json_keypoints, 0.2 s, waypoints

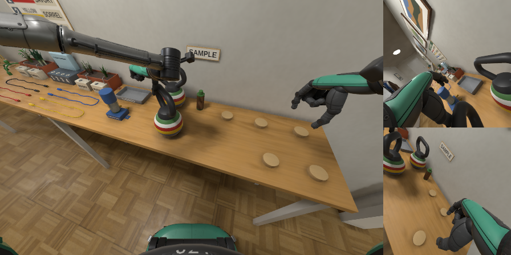R 402 -309 250, -1 0 -100, 98 17 -1, 41, tips 15 8 124, 15 85 125, 6 44 74, -10 40 66, -21 40 60. L 611 178 225, 32 34 -88, -61 -64 -47, 84, tips 11 3 124, 24 -96 125, 6 -96 125, -10 -40 66, -21 -39 59. Base. Head 0 41. Camera 137 1 494, 66 0 -75, 0 -100 0
{"right": {"points": [403.1, -309.2, 370.2, 372.4, -314.4, 250.4, 432.5, -303.8, 250.1], "thumb": [14.9, 8.3, 124.1], "index": [14.9, 85.1, 125.3], "middle": [6.3, 43.5, 74.1], "ring": [-9.6, 40.4, 66.1], "little": [-20.9, 39.5, 59.7]}, "left": {"points": [572.7, 136.6, 331.5, 578.9, 144.5, 201.1, 642.5, 210.9, 249.6], "thumb": [10.7, 3.1, 124.1], "index": [23.5, -96.1, 125.5], "middle": [5.9, -95.7, 125.3], "ring": [-9.7, -40.2, 65.8], "little": [-21.4, -39.2, 59.2]}, "base": [0.0, 0.0, 0.000], "head": [0.001, 0.722]}

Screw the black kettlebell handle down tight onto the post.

{"right": {"points": [403.5, -311.6, 369.8, 373.1, -315.8, 249.9, 432.7, -305.7, 249.7], "thumb": [14.9, 8.4, 124.1], "index": [14.9, 85.3, 125.3], "ring": [-9.7, 40.3, 64.6], "little": [-21.0, 39.5, 59.4]}, "left": {"points": [590.0, 85.7, 331.8, 596.9, 94.4, 201.5, 657.5, 162.8, 250.6], "thumb": [13.6, 2.0, 124.9], "index": [23.5, -96.3, 125.0], "middle": [5.9, -96.2, 124.6], "ring": [-9.8, -40.4, 65.7], "little": [-21.3, -39.3, 58.9]}, "base": [-0.2, -0.6, -0.001], "head": [-0.007, 0.721]}
